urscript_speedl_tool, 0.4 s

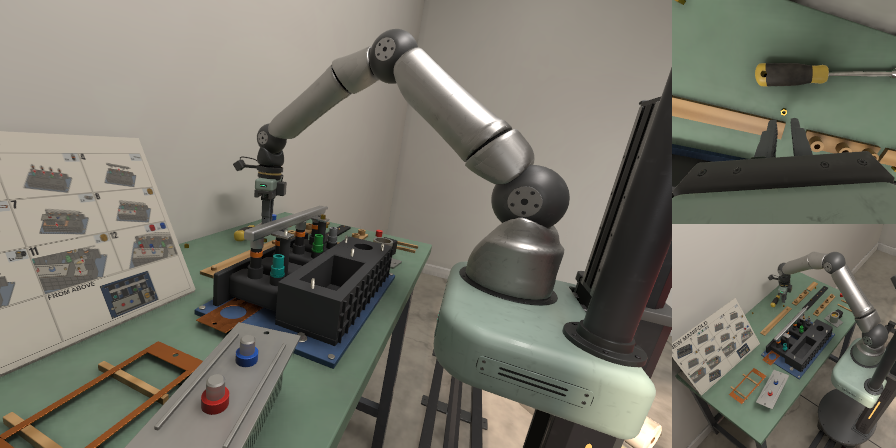R -165 249 890, 0 100 -1, 6 0 100, 18. Base. Camera 311, 3 26 97, 99 -12 0

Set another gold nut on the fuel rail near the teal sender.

speedl(in_tool([0.003, 0.003, 0.016, 0.01, 0.01, -0.05]), a=5)
rq_move(213)
set_base([0.000, 0.000, 0.000])
